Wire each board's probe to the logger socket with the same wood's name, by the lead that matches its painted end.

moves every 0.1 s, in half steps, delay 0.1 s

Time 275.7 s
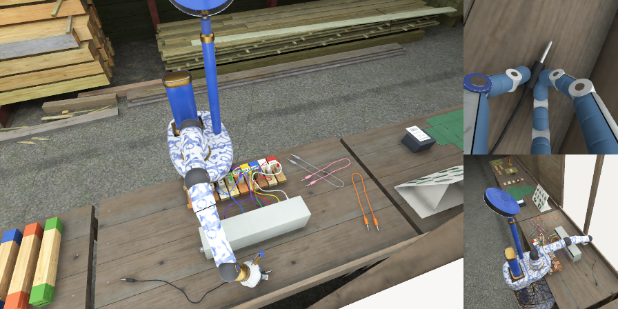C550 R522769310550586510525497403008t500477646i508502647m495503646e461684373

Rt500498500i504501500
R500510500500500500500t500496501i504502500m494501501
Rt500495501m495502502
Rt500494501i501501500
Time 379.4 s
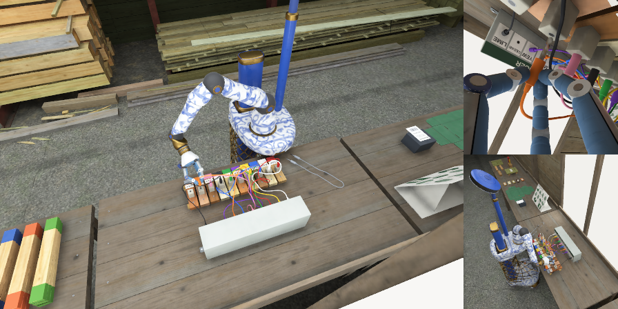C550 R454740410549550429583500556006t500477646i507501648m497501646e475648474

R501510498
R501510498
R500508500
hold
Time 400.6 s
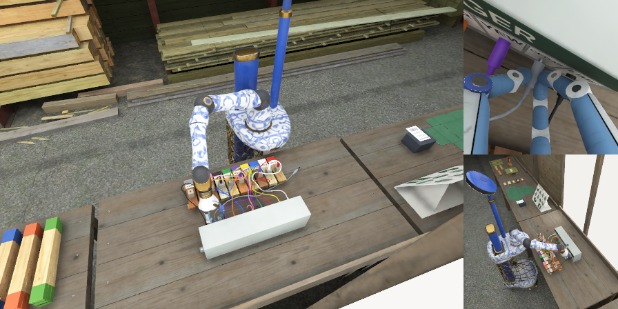C550 R471757363516587453405501470004t500480645i505501648m496502646e462674469

hold
R505500491
R505500489
R506500487
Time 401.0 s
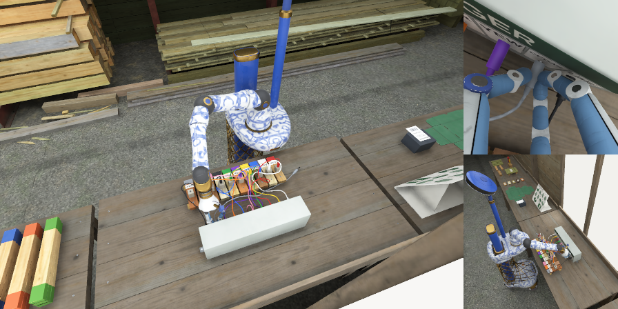C550 R471757362516586452405501470004t500480645i505501648m496502646e462674468

R507500485
R507500485
hold
hold
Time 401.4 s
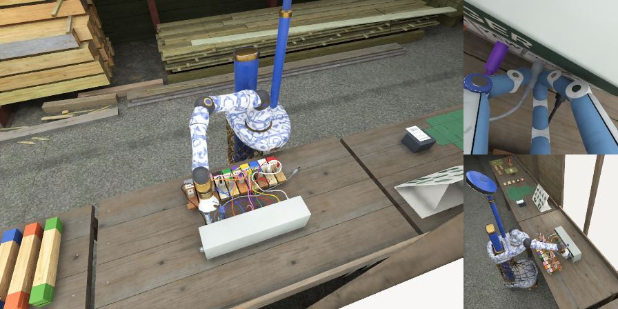C550 R471757362516587453405501470004t500480645i505501647m496501646e462674468

R507500485
hold
R502500494
R497500503
R497500503
hold
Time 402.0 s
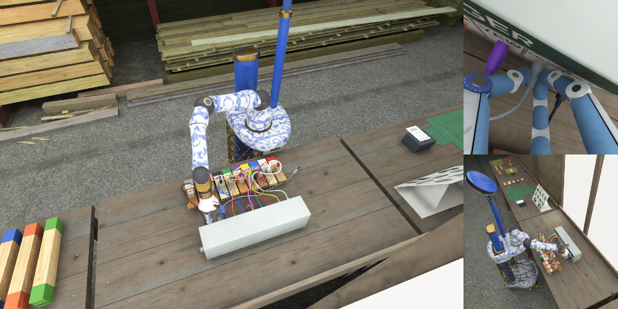C550 R471757362516586452405501470004t500480645i505501648m496502646e461674469

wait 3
R496498501
hold
hold
Rt500495498i489496491m506497494
Rt500484499i505506500m493505501
Rt500486497
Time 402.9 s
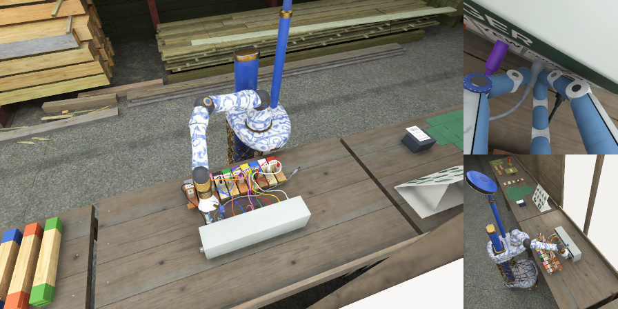C550 R470757362516586452405501470005t500478645i506500648m496501646e461674469

Rt500483498i503505500m495505502
R500500500t500490502
Rt500496503
Rt500502503
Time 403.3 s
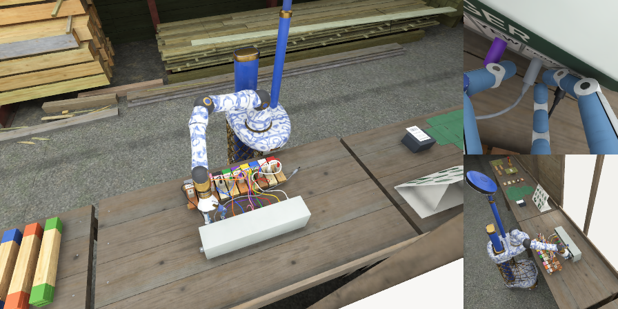C550 R470757362516586452405501470026t500459643i510505647m490506646e461674469

Rt500503502
hold
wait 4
R502500501
R504500499
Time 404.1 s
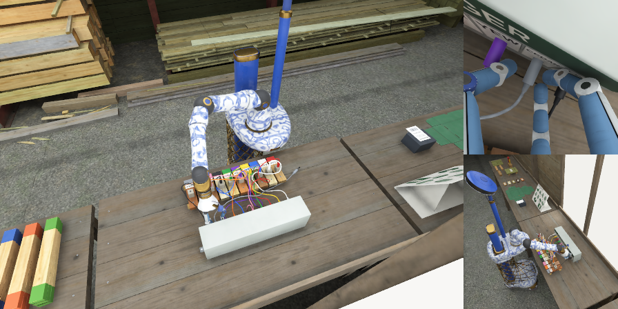C550 R470757362516586452405501470025t500461647i510505647m490506646e461674469

hold
hold
hold
R498474514
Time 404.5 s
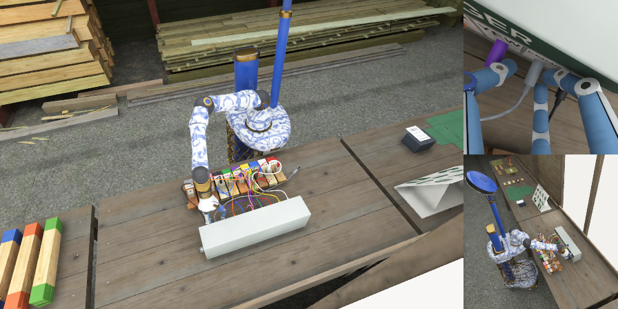C550 R470757362516586452405501470025t500461647i510505647m490506646e461674469

R502448528
R522428544
R545418551498498499500e515416553
R565422555485492500500e515418569
